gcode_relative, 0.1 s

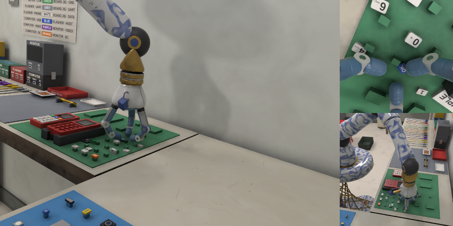R 490 -261 859, 0 -1 -100, 5 100 -1, 27, tips 0 -22 132, 18 11 132, -19 11 132. Base. Camera -83 -678 1122, 86 45 -24, 49 -86 13

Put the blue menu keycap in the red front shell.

G91 G1 X0.9 Y-0.2 Z-0.7 A0.0 B0.0 C0.0 S26.9
